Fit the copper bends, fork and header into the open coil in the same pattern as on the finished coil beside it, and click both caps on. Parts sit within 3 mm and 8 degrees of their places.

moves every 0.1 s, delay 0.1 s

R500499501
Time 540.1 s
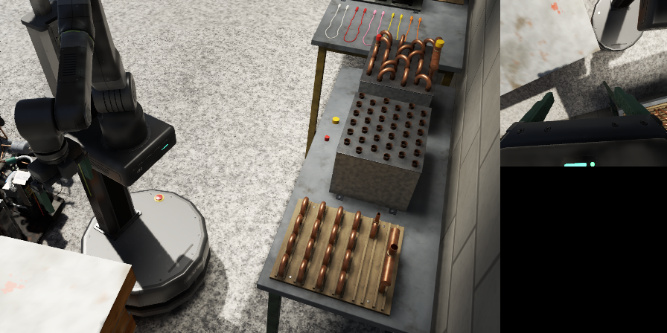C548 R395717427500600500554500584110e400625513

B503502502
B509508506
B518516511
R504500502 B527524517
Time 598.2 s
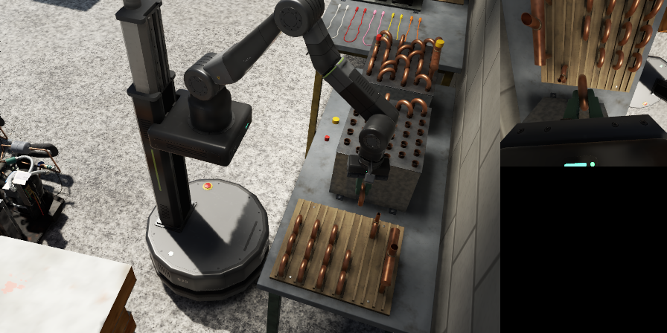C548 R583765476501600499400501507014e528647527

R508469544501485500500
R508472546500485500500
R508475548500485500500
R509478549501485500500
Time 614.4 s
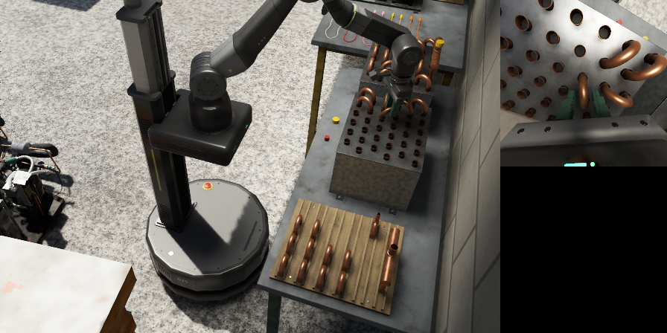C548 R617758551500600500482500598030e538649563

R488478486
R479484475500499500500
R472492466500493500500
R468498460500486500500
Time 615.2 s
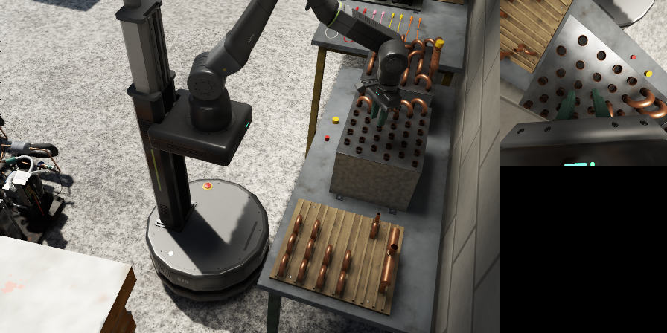C548 R596751524501600501456500590030e524639550

R467511459499483500500
R467512459499483500500
R467515460499483501500
R467517460500484501500
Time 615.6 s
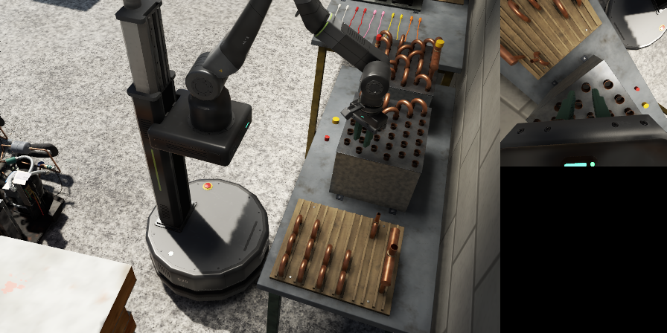C548 R584756508501600500437500578030e521638543

R468518461500484500500
R468519461499483500500
R468521462499483500500
R469524463500483500500
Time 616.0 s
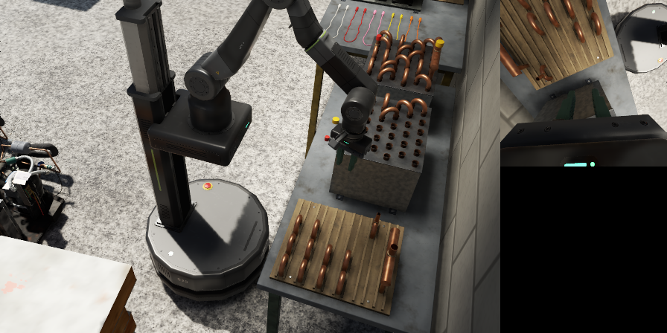C548 R568766488500600500418500557030e520641530

R471527465500483500500
R473531467499485500500
R476535472499490500500
R480538478499495500500
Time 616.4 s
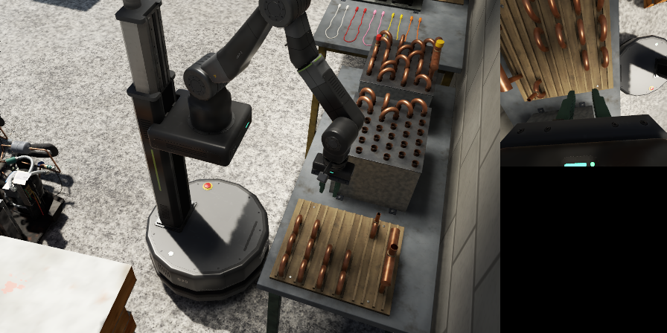C548 R556779472500600501407500537030e522648516

R488534487499498500500
R495527495
R499519499
R499511501
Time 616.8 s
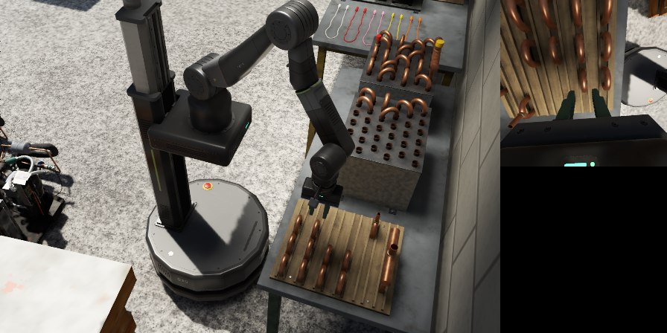C548 R552793467500600500406500534030e527656509

R500504501
R500500501
hold
hold
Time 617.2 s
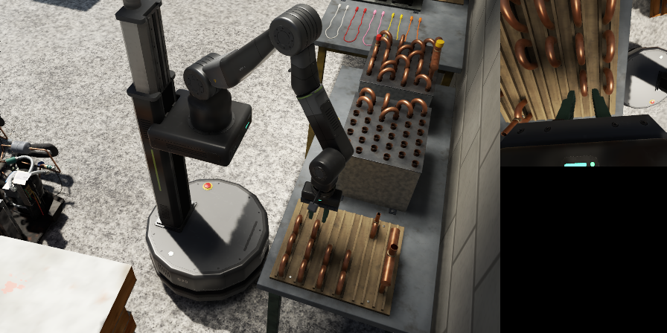C548 R552795467500600500406500534030e528657508

hold
hold
R500499502
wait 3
R499508501
R499518502
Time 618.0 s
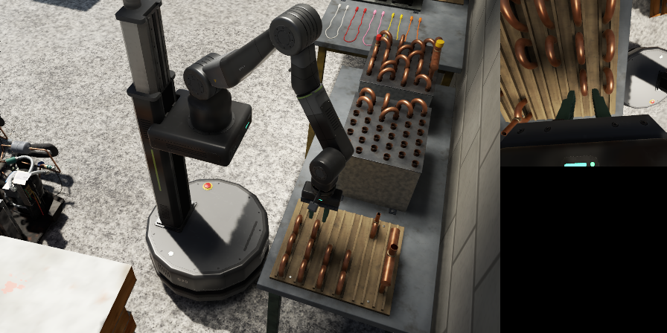C548 R552796467500600500406500534030e528658508

R500525502
R500526501
R500520501
R499511501
